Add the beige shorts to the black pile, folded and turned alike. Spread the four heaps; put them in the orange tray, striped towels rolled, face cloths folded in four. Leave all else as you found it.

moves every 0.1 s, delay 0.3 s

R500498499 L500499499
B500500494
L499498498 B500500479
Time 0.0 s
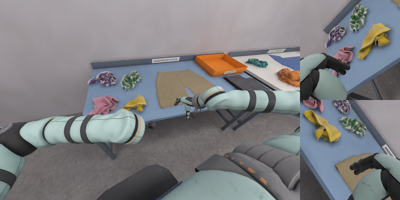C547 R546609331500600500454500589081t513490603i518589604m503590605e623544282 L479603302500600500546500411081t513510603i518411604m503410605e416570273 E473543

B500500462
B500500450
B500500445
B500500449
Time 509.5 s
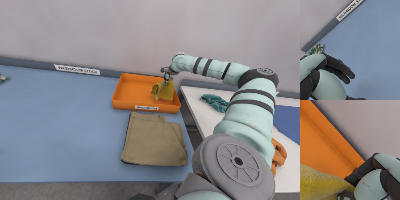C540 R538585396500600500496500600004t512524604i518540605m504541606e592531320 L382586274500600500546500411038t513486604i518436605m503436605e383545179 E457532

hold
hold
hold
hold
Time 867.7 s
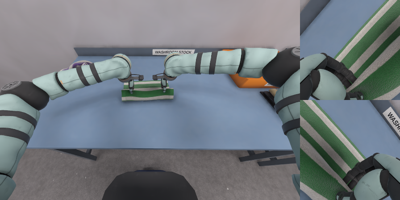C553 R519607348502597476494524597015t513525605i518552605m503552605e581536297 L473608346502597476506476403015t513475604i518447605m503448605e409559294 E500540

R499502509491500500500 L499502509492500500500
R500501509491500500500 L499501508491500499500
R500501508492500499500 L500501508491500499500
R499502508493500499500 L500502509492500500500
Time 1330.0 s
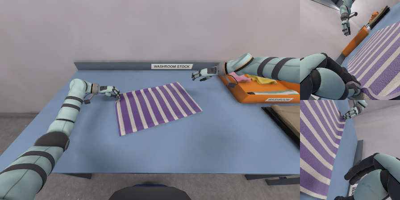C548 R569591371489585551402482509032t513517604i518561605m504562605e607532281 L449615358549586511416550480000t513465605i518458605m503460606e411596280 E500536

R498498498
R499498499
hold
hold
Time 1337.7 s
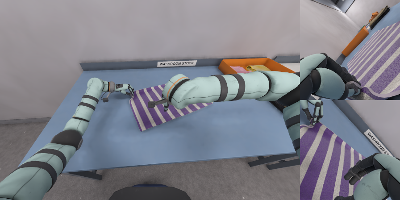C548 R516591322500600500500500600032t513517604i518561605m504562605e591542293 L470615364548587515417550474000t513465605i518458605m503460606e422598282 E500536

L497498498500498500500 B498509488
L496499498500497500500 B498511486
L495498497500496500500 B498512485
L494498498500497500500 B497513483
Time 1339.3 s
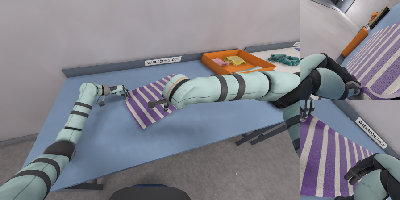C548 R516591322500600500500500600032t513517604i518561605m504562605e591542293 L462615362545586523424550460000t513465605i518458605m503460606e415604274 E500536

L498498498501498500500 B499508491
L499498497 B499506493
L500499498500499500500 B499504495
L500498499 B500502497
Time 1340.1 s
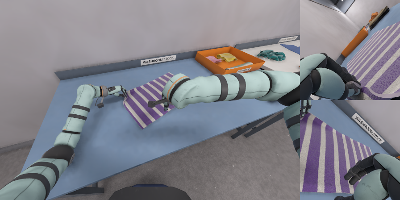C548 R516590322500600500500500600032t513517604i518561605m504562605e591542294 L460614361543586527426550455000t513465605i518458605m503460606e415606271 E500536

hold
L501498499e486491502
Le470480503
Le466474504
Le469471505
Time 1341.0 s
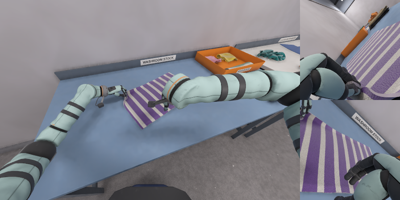C548 R516590321500600500500500600032t513517604i518561605m504562605e591542293 L460614361543587526426550455000t513465605i518458605m503460606e401596272 E500536

Li495527483e492470509
Le495474509
hold
Le502495503
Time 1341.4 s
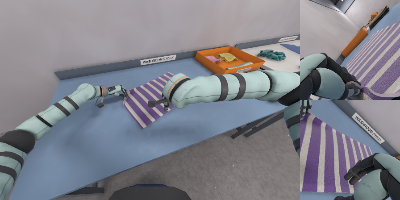C548 R516590321500600500500500600032t513517604i518561605m504562605e591542293 L460614361543586526426550455000t513465605i518458605m503460606e392582275 E500536

hold
hold
hold
R498500499i500499500m499499500
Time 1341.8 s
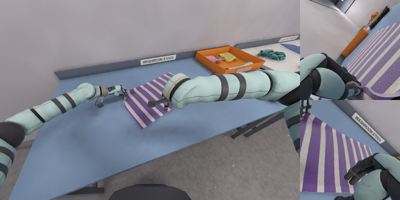C548 R516590321500600500500500600032t513517604i518561605m504562605e591542293 L460614361543586527426550455000t514465605i519458605m503460606e390574277 E500536

R486508497500501500500t500501500i500498500
R474515495500502500500t501509499i500493499m500496499
R468518494500502500500t500501500i500499500m500499500
R467519494500502500500t501509499i500494499m500496499
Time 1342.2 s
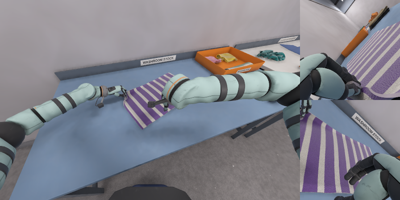C548 R516591322500600500500500600032t513517604i518561605m504562605e591542294 L460615361543586526426550455000t514465605i519458605m503460606e390574277 E500536

R468519493500502500500t499498501i500502501m500500501
R470518493500502500500i500502500
R479516495501502501500
R490514497
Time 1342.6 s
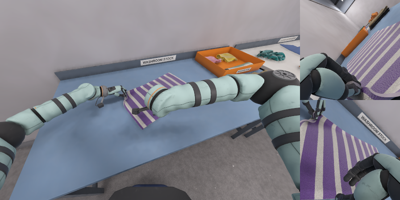C548 R503599320500600500503500600025t513521604i518557605m503559605e576546299 L460615361543586526426550455000t514465605i519458605m503460606e391574277 E500536

R495513498500501501500t500499500
R496513498
R495513498500501500500
R495512498500502500500
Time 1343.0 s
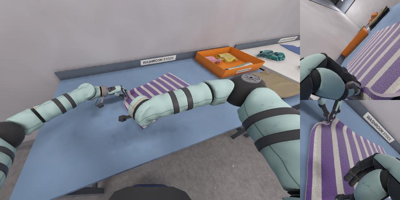C548 R493607318500600500506500600027t513520605i518559605m503559606e565550301 L460615361543586526426550455000t514465605i519458605m503460606e391574277 E500536

R497507498
hold
hold
hold
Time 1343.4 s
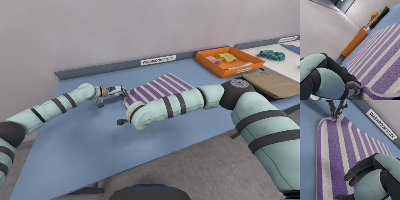C548 R490614318500600499508501600027t513520605i518559605m503559606e561555301 L460615361543586526426550455000t514465605i519458605m503460606e391574277 E500536

R500502499
R500505499
R501506499
R501507499
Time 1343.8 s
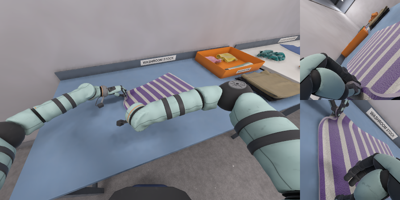C548 R490615318500600499509501600027t513520605i518559605m503559606e561555301 L460615361543586526426550455000t514465605i519458605m503460606e390574277 E500536

R501507499
R501506499
R501506499
R501506498
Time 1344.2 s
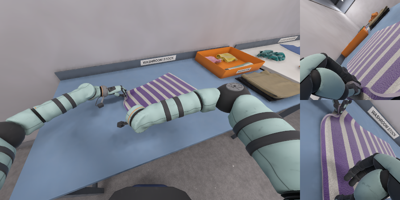C548 R490618318500600499509501600027t513520605i518559605m503559606e561558301 L460615361543586526426550455000t514465605i519458605m503460606e391574277 E500536

R501503498
Rm500500499
Rt500499500
hold
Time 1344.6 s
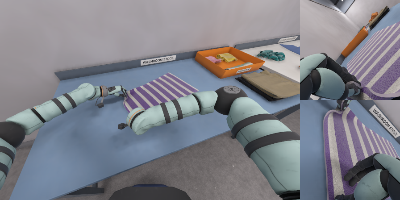C548 R490621318500600500509500600027t513520605i518559605m503560606e561560301 L460615361543586526426550455000t514465605i519458605m503460606e391574277 E500536

R501500499t500503500i500498500m500497500
Rt500505500i500496500m500496500
hold
Rt500505500i500496500m500496500
Rt500504500i500496500m500496500
Rt500504500i500496500
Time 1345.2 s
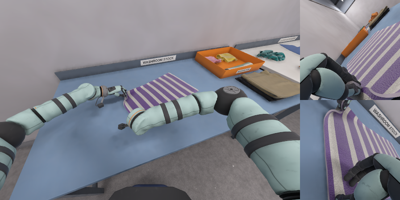C548 R490621318500600500508500600024t513521605i518558605m504558605e561560301 L460615361543586526426550455000t514465605i519458605m503460606e391574277 E500536

Rt500505500i500496500m500496500
Rt500505500i500496500m500496500
Rt500505500i500496500m500496500
Rt500505500i500496500m500496500
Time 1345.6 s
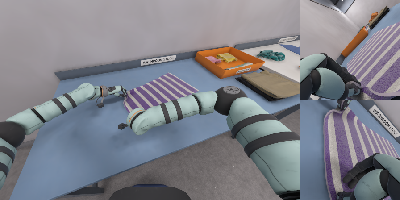C548 R490621318500600500508500600015t512526605i518553605m504554605e561560301 L460615361543586526426550455000t514465605i519458605m503460606e391574277 E500536

Rt500505500i500495500m500496500
Rt500506500i500495500m500495500
Rt500506500i500495500m500495500
Rt500507500i500494500m500495500
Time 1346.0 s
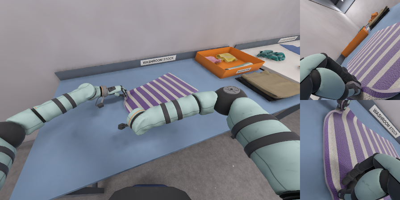C548 R490621318500600500508500600007t512531605i518549605m503550605e561560301 L460615361543586526426550455000t514465605i519458605m503460606e391574277 E500536

Rt500507499i500494499m500495500
Ri500494499m500494500
Rm500494500
Rt502512496i499494498m500497498
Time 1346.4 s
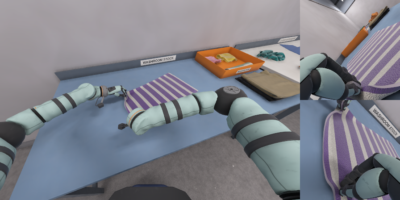C548 R490621318500600500508500600000t512535606i518545606m503545606e561560301 L460615361543586526426550455000t514465605i519458605m503460606e391574277 E500536

Rt504527488i498485493m501492495
Rt507539478i497477487m501488492
Rt509540474i497474484m501487492
Rm501488492
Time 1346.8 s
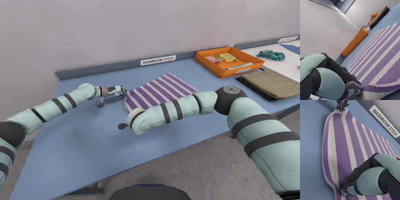C548 R490621318500600500508500600000t511536605i518541605m503541606e561560301 L460615361543586526426550455000t514465605i519458605m503460606e391574277 E500536

Ri497477485
Rt508535476
hold
hold
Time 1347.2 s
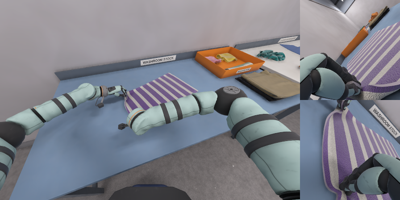C548 R490621318500600500508500600000t511543603i518539604m504540604e561560301 L460615361543586526426550455000t514465605i519458605m503460606e391574277 E500536

hold
Rt508533477
hold
hold
Rt508531478i497479487
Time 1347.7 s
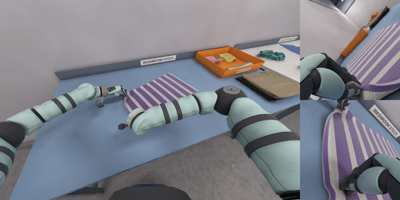C548 R490622318500600500508500600000t511546602i518538604m503539604e561560301 L460615361543586526426550455000t514465605i519458605m503460606e391574277 E500536

hold
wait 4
R501495499502500500500t508530479
R501491499503500500500
R501489500503500500500i497478486
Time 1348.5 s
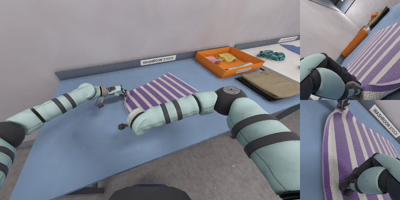C548 R490622318500600499508501600000t511548602i518538604m503539604e561560301 L460615361543586526426550455000t514465605i519458605m503460606e391574277 E500536

R501489500503500500500
R501489499503500500500
R502489499503500500500t501490504i500504501m500502502
R502489499503500500500t501488504i501504500
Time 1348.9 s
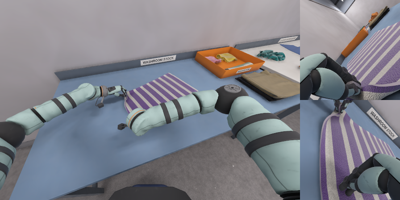C548 R490619318500600503508497600000t511548601i518538604m503539604e560558301 L460615361543586526426550455000t514465605i519458605m503460606e391574277 E500536

R501490499502500500500m500502501
R501493499t500490503i501501499
R501497499501500499500i501501500
Rt499490503
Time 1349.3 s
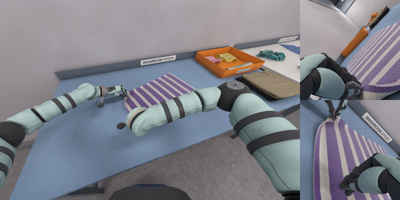C548 R490615318500600507508493599000t511546603i518541605m503540605e561555301 L460615361543586526426550455000t514465605i519458605m503460606e391574277 E500536

hold
Ri500503501m500505500
Rt499491502i500512501m500510500
Rm501510500
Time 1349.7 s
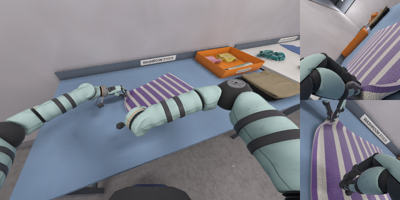C548 R490613318501600509508491599000t512545603i520541604m503541605e560554301 L460615361543586526426550455000t514465605i519458605m503460606e391574277 E500536

Rt500490502i499512501m501515503
Rm501518505
Rt500489504m500519505
Rm500517502
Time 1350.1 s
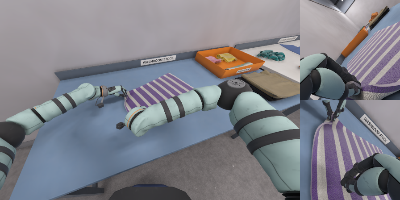C548 R490613318501600509508491599000t512548601i519547603m503546604e560554301 L460615361543586526426550455000t514465605i519458605m503460606e391574277 E500536

Rt501498501i499501501m500516500
Rm500515499
Rm500515498
Ri500499500m500515497
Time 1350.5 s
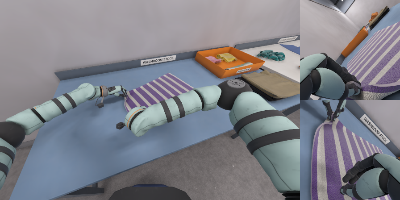C548 R490613318501600509508491599012t512537604i519555605m504568609e560554301 L460615361543586526426550455000t514465605i519458605m503460606e391574277 E500536

hold
Rm500506498
Rt500497500i500503500m500495500
Rt500478500i500509500m500474500
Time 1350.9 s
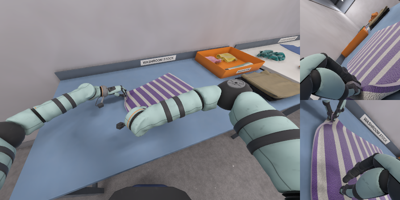C548 R490613318501600509508491599021t513537605i518555606m503586607e560554301 L460615361543586526426550455000t514465605i519458605m503460606e391574277 E500536

Rt500475500i500513500m500479500
Rm500486499
hold
hold
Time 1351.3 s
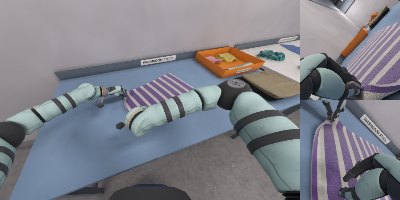C548 R490613318501600509508491599024t513533605i518557606m503582606e560554301 L460615361543586526426550455000t514465605i519458605m503460606e391574277 E500536

hold
hold
hold
hold
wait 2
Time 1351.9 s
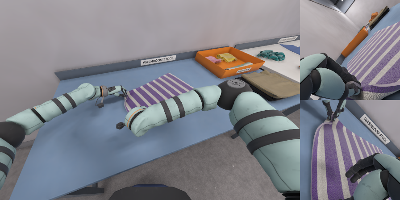C548 R490613318501600509508491599044t512511605i518568606m504568605e560554301 L460615361543586526426550455000t514465605i519458605m503460606e391574277 E500536

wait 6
R501503498498501501500
R500508497497501501500
R500509496497501500500
R501509496497501500500
R501507498
R501505499
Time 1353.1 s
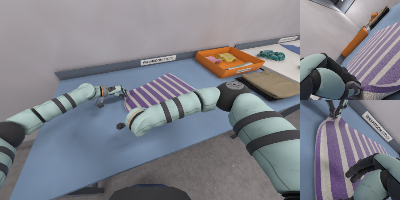C548 R490616317501600506509494599044t512511605i518568606m504568605e560556301 L460615361543586526426550455000t514465605i519458605m503460606e391574277 E500536

R501504499
R501504498
R501504499
R501504499
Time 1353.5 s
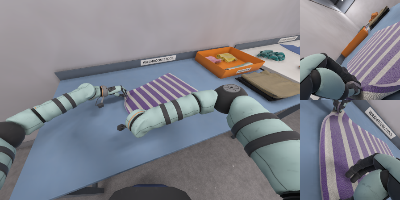C548 R490620317501600503510497599044t512511605i518568606m504568605e560558301 L460615361543586526426550455000t514465605i519458605m503460606e391574277 E500536

hold
hold
Rt501499500
hold
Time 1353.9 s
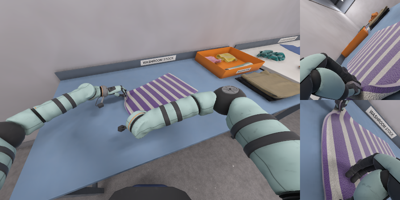C548 R490621317500600503510497599044t512511605i518568606m504568605e560560301 L460615361543586526426550455000t514465605i519458605m503460606e391574277 E500536

Rt501504500i500497500m500497500
Rt500510500i500492500m500492500
Rt500506500m500493500
Rt501516497i499490498m500495498
Rt503530491i499481495m500490497
Rt505538483i499476490m500487495
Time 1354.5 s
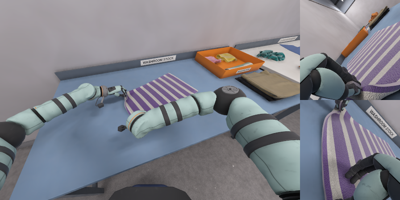C548 R490621317500600503510497599037t512515604i518564606m504564605e560560301 L460615361543586526426550455000t514465605i519458605m503460606e391574277 E500536

Rt504530486i500479492m500488497
Rt503519490m500491498
Rt502515494i499486496m500496500
Rt500510496i497489497m500497501
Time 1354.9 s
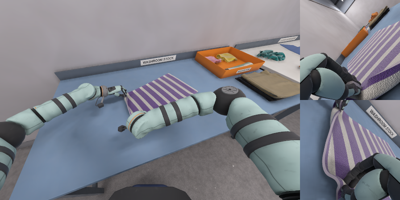C548 R490622317501600503510497599002t514537599i517550602m503552602e560560301 L460615361543586526426550455000t514465605i519458605m503460606e391574277 E500536

Rt500505499i497492498m500499501
Rt500502500i499493499m500499501
Rt500499501i500495499m500500501
Rt500498501i500496499
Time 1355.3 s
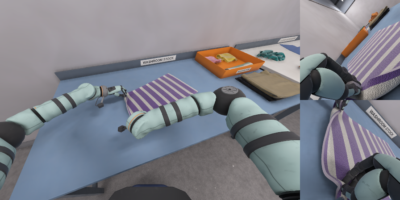C548 R490622317501600504510496599000t513537601i517550604m503549603e560560301 L460615361543586526426550455000t514465605i519458605m503460606e391574277 E500536

Rt500497502i500497500m500501501
Rt500496502i500499500
Rt500496502
hold
Rt500497501
Rt500497501m500501501
hold
Rt500500501i500499500m500500501
Rt501511496i499491497m500496499
Rt503524488i499482492m501492496
Rt505531480i499477488m501488494
hold
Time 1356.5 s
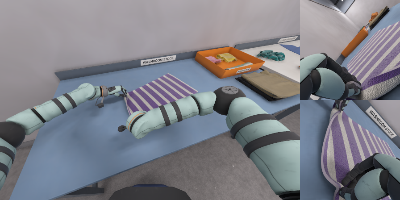C548 R490622317501600504510496599004t513533603i518549605m503549605e560560301 L460615361543586526426550455000t514465605i519458605m503460606e391574277 E500536

Rt505525484
hold
Ri499481490
Rt500493505i501501502m499501503
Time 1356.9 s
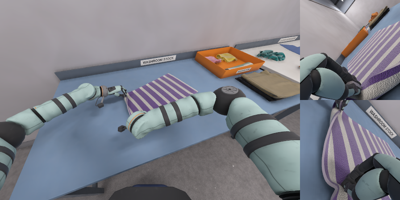C548 R490622317501600503510496599000t513543599i517544603m504542602e560560301 L460615361543586526426550455000t514465605i519458605m503460606e391574277 E500536

hold
Rt501494505i500499502m500500503
Rt501498502i499496500m500498501
Rt501500502i499495499m500497501
Rt501501501i500494498m500496501
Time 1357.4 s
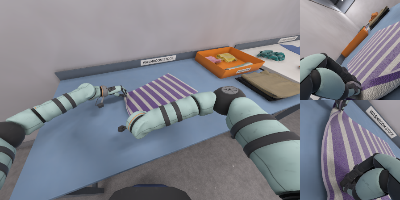C548 R490622317500600504510496599000t512540602i518545605m503543604e560560301 L460615361543586526426550455000t514465605i519458605m503460606e391574277 E500536

Rt502508497i499491497m500498499
Rt504525488i497480490m501491495
Rt507537476i495472483m502487491
Rt507536476i495471482
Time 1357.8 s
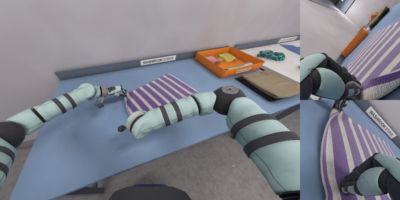C548 R490621317501600504510496599000t512540605i519544606m503540606e560560301 L460615361543586526426550455000t514465605i519458605m503460606e391574277 E500536

Ri495474484
Rt507532478
R501497498501500500500m502489493
R501493499502500500500m501493496
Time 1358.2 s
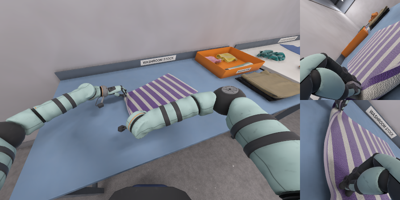C548 R490622317501600504510496599000t512546602i518540605m503538604e560560301 L460615361543586526426550455000t514465605i519458605m503460606e391574277 E500536

R501491499502500500500t508526482
R501490499502500500500
Rt508526481
R501497499501500500500
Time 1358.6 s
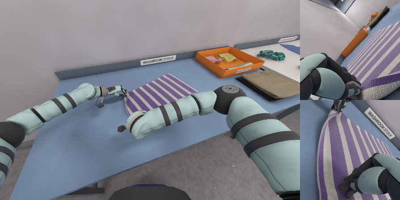C548 R490620317501600505510495599000t511551600i518538604m504533601e560559301 L460615361543586526426550455000t514465605i519458605m503460606e391574277 E500536

Rt502486504i500504501m499508504
Ri500505502
Rt501487504i500504501m499508503
Rt501496501i500497498m499506502
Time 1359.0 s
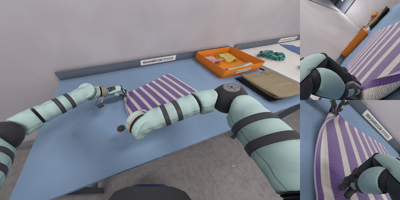C548 R490618317501600507510493599000t511551600i518538604m504533601e559558301 L460615361543586526426550455000t514465605i519458605m503460606e391574277 E500536

Rt501495502i500498499m499507503
Rt500493502i501500500m499508503
hold
Ri501501501
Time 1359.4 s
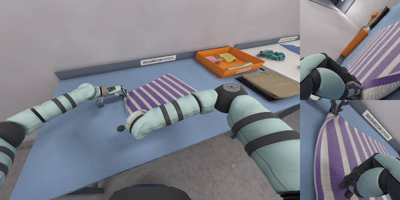C548 R490618317501600507510493599000t511547600i519539604m504534601e559558301 L460615361543586526426550455000t514465605i519458605m503460606e391574277 E500536

Rt499493503
R501496500499500500500m498507504 Li495527483
R501490503496500501500t498491503
R502487504495500501500t498491503i500501499
R502491502t498491503i501501499m498507504
Rt498491504i501501499
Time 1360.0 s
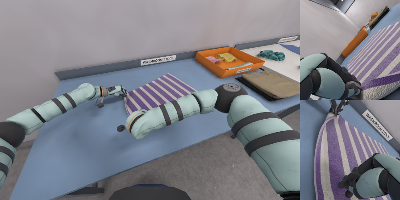C548 R490618317501600506510494599000t512547600i520541605m504535600e560557301 L460615361543586526426550455000t514465605i519458605m503460606e391574277 E500536

Rt498492504i501501499
Ri501502499
Ri502511502m499515505
Rt499492503m499512502
